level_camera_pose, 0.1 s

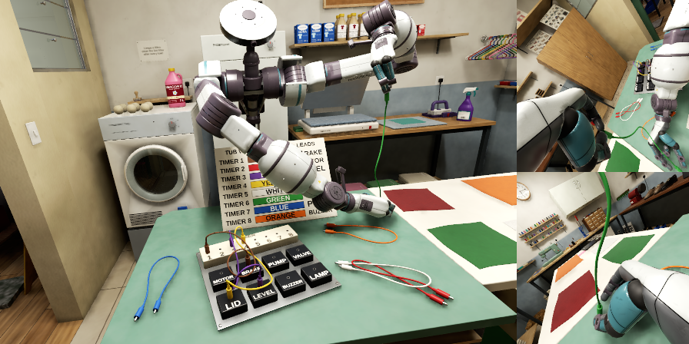R 415 505 923, 53 46 71, 77 9 -63, 17, tips 21 32 153, 23 84 155, 9 54 93. L 392 100 886, 28 95 -12, 40 0 92, 0, tips 25 -44 133, 27 -71 136, 9 -56 78. Base. Camera 536, -2 35 94, 100 7 0
R604626481553546571577509437017t500500500i500500500m500500500 L598525472528595488540500592000t500500500i500500500m500500500 B500500500

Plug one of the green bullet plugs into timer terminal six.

R604626481552547571577509437017t500499500 Lt501494497i501506497
